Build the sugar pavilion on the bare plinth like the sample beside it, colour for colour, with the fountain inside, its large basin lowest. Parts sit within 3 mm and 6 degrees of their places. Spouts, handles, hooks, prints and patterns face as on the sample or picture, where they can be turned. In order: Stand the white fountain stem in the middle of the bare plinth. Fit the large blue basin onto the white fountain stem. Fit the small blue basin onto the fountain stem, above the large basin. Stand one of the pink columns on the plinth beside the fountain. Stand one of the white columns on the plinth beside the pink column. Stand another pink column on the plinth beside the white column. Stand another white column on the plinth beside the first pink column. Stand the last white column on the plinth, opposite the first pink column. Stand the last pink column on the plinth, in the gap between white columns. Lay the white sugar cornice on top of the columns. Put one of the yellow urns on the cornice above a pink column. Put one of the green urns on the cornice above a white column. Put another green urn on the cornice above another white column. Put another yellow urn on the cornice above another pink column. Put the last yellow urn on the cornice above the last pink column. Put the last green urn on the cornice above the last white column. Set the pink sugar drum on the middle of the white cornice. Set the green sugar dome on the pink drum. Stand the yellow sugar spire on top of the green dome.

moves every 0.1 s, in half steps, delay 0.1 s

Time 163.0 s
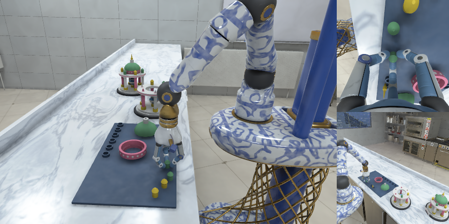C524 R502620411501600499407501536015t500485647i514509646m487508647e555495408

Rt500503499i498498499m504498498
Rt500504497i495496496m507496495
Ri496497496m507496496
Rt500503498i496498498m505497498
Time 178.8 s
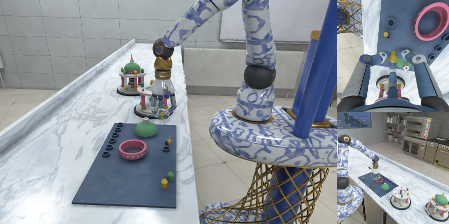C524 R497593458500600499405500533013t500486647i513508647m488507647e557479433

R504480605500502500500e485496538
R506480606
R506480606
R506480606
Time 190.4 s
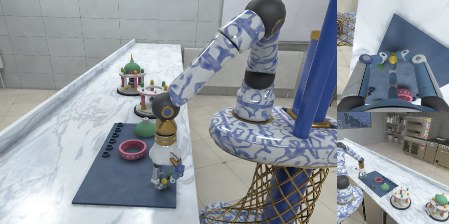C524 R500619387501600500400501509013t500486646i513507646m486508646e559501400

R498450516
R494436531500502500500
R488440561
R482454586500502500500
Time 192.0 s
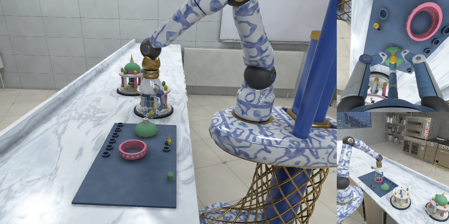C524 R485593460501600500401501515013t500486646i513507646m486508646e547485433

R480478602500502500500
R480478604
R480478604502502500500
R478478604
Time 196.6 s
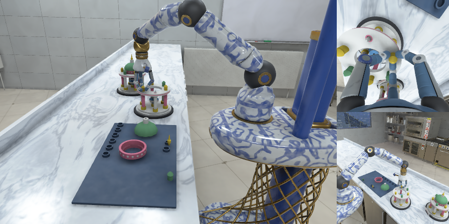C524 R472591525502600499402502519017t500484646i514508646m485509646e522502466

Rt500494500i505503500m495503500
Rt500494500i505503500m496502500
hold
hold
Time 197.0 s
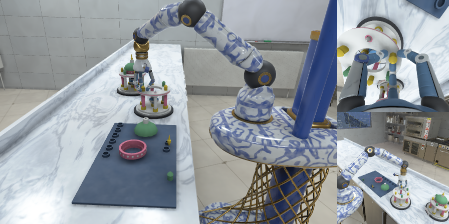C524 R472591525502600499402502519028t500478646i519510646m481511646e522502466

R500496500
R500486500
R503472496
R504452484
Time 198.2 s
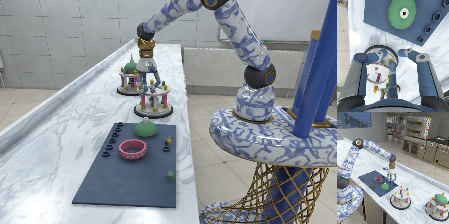C524 R481585489501600499402501519029t500478646i520511646m481511646e539486445

R527522395e540484457
R527522395e540486459
R528522397e538488461
R526522397
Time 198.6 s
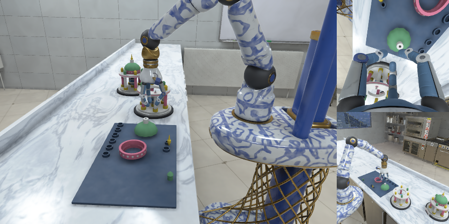C524 R487590467501600499402501519029t500478646i520511646m481511646e548483436

R527522395500498500500
R527522395
R526520397
R527522395
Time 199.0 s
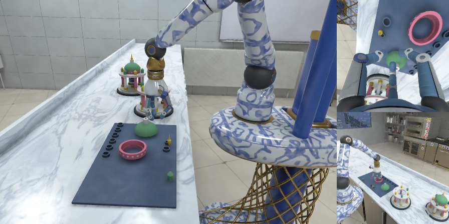C524 R492594445501600500402501518029t500478646i520511646m481511646e555482428

R527522395498498500500e528508459
R527522395e526512457
R527522395e526514457
R526522397e524514459
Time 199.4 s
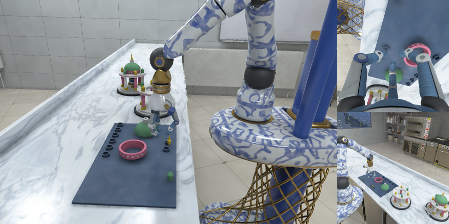C524 R498599422501600500401501517029t500478646i520511646m481511646e560485419

R526522397e522516459
R526522401e520518458
R522522410498498502500e517520462
R517530434
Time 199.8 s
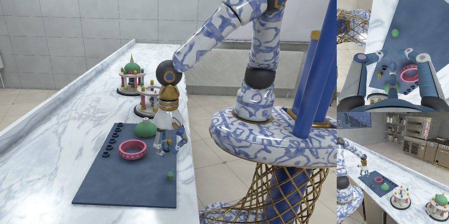C524 R503604401501600500401501517029t500478646i520511646m481511646e565489410

R512538457
R505532480
R501522494
R500510500
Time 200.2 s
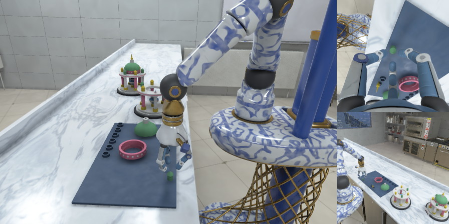C524 R505611395501600499401501516029t500478646i520511646m481511646e564493406

hold
hold
hold
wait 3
R500510502
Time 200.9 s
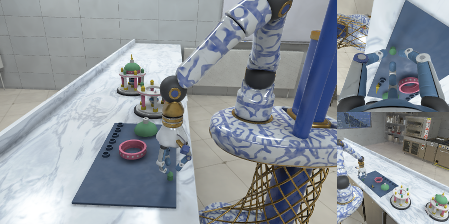C524 R504611395501600499401501516029t500478646i520511646m481511646e564493406

R500520502
R500532502502500500500
R500536500
R500530500
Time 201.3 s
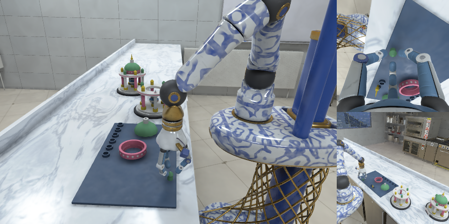C524 R504616395501600500401501516029t500478646i520511646m481511646e561496403

R500520500
R500510500
hold
hold
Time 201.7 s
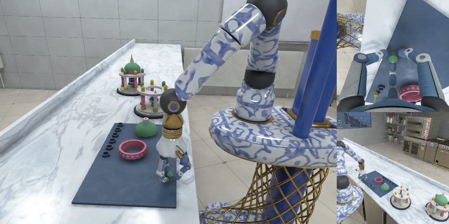C524 R504620395500600500401500516029t500478646i520511646m481511646e560497402

Rt500502500i498499500m502499500
Rt500504500i496498500m504498500
Rt500504500
Rt500504500i496498500m504498500
Rt500504500i496498500m504498500
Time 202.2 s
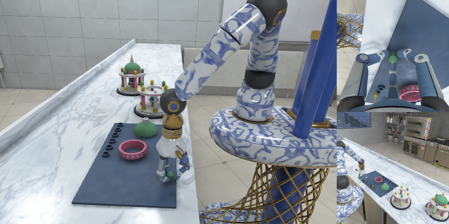C524 R504620395500600500401500516020t500482646i516509646m484509646e560497403

Rt500504500i496498500m504498500
Rt500504500i496498500m504498500
Rt500500499i499500500m501500500
Rt500503498i495497497m504497497
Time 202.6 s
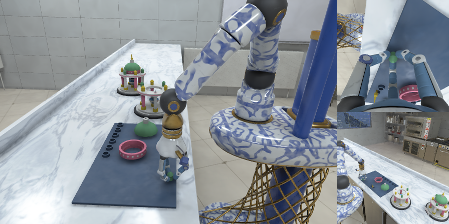C524 R504620395500600500401500516015t500485647i513508647m487508647e560497403

Rt500504498i494497497m505497497
Ri495497497
hold
hold
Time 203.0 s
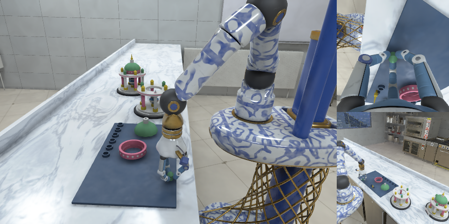C524 R504620395500600500401500516013t500485646i512507646m487507646e560497403

R500486502
R499472506
R496454526
R493444550e514466532
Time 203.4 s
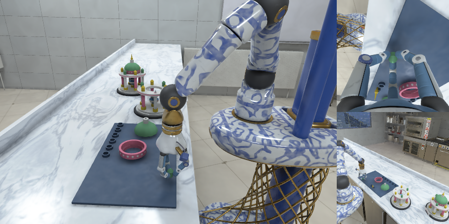C524 R504615397500600500401500516013t500485646i513507646m487507646e561494405

R489450579500500498500
R487464597
R485472607
R485474609
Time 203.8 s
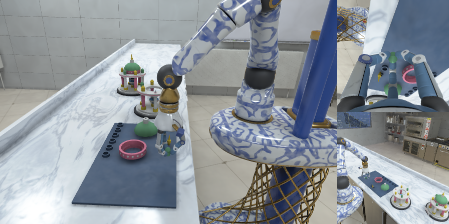C524 R501606416501600499401501516013t500485646i513507646m487507646e560486416

R485472609
R485472607e488482543
R485472607e489486539
R485472607e486488541
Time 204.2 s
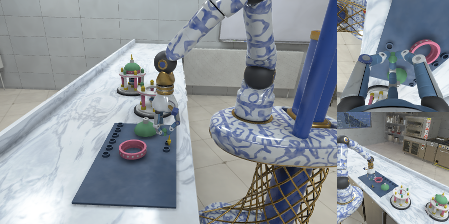C524 R499600439501600499401501516013t500485646i513507646m487507646e557482426

R485472609e482490542
R485472607e480492540
R483472607e478496539
R485472607e477500537
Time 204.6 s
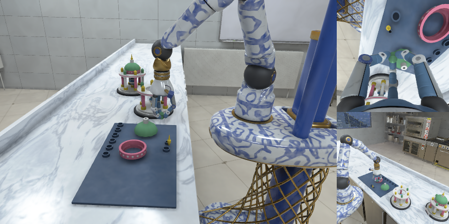C524 R495594462501600499401501516013t500485646i513507646m487507646e553480436

R485472607
R485472609
R485472607
R485472607
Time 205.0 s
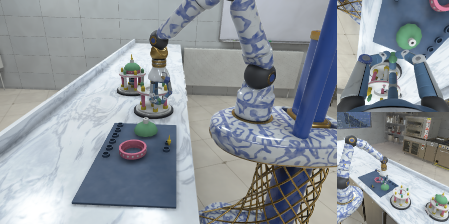C524 R492588485501600499401501516013t500485646i513507646m487507646e547481444

R485472607
R485472607e460520539
R484474601
R485480593
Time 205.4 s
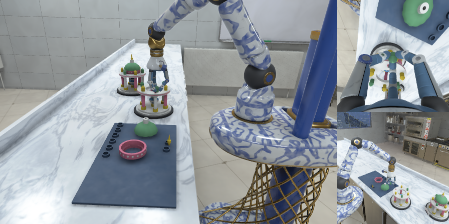C524 R489582507501600499401501516013t500485646i513507646m487507646e539485453

R490500575
R493520550
R497526524
R499522508
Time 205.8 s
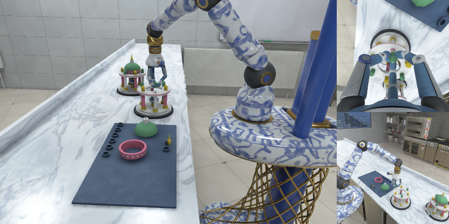C524 R488585519501600499401501516013t500485646i512507646m487507646e533489460

hold
hold
R500500500
hold
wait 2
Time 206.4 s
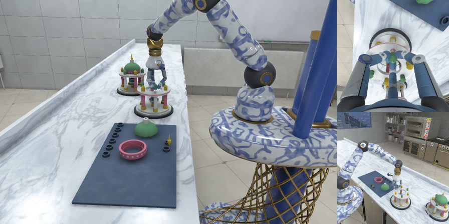C524 R488586519501600500401501516013t500485646i512507646m487507646e533490460

hold
R500502498
R500504498
R500506498500500498500
R502508500
R500508500
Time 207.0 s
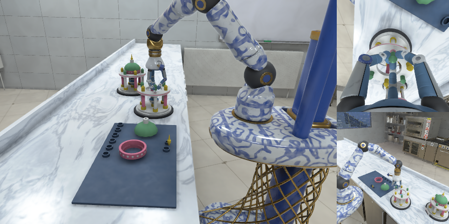C524 R488587519502600500401502516013t500485646i512507646m487507646e532490460

R500508500
R500508500
R500508500
R500508500
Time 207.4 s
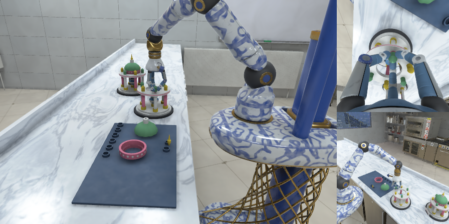C524 R488589519502600500401502516013t500485646i512507646m487507646e531491460

R500508500
R500506500
R500504500
hold
